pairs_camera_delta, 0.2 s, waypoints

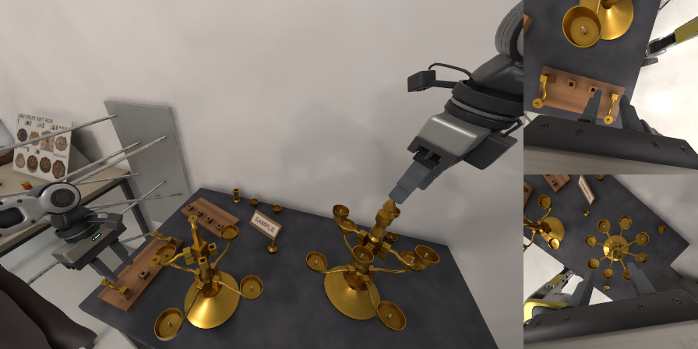R 237 20 317, -10 73 67, 86 -28 43, 59. L -336 223 475, 28 85 45, -29 52 -80, 33. Base. Head -11 33. Camera 558, 0 -84 -54

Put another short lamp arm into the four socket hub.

R: position x=+0 y=+0 z=+0 | L: position x=-12 y=+22 z=+2 rotation rx=+0.0 ry=+1.2 rz=+1.4 | base forward=+0 left=+0 turn_left=+0.0
